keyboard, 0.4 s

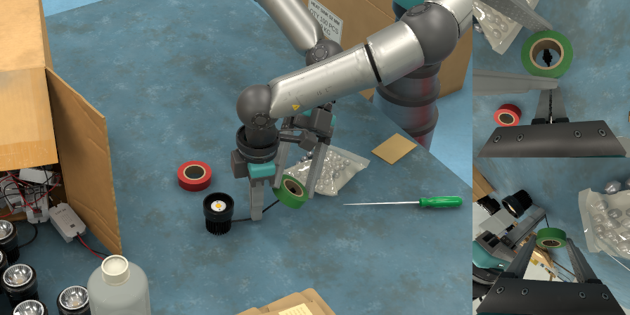R 112 935 953, -25 63 -73, 83 53 18, 60. L 50 977 936, 1 100 0, 22 0 -98, 2. Camera 1000, 1 67 74, 100 -2 0

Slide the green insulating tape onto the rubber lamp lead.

R> a5 f16 s3 k1 e3 l2 x10 L> x2
